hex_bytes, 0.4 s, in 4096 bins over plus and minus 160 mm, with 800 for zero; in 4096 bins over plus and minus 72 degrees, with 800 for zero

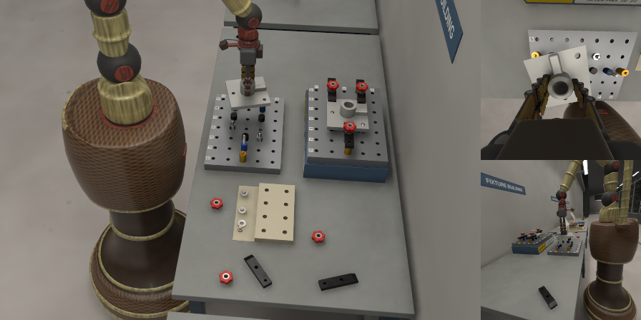R 21 1251 1471, 0 100 1, -3 1 -100, 50. Base. Camera 1427, 0 74 67, 100 0 0

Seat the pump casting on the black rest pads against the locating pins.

7F8AE39C07FC7FF95FB2E800800800
